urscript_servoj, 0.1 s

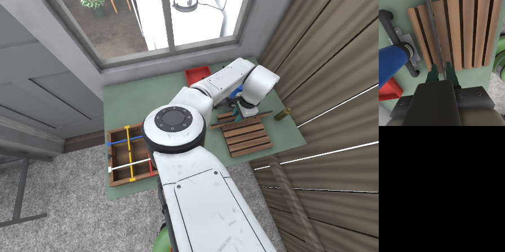R joints -58 70 102 70 -75 -73 33, 837 155 88, 0 0 -100, -76 -65 0, 22. Torso joints 568. Base. Head 27 67. Camera 494 221 645, 34 17 -92, 45 -89 0
servoj([-1.0078, 1.2290, 1.7756, 1.2302, -1.3028, -1.2715, 0.5675])
rq_move(195)
set_torso([0.568])
set_base([0.000, 0.000, 0.0000])
set_head([0.4647, 1.1764])

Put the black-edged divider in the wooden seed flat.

servoj([-1.0057, 1.2229, 1.7767, 1.2222, -1.2995, -1.2665, 0.5727])
set_base([0.000, 0.000, -0.0002])
set_head([0.4619, 1.1757])
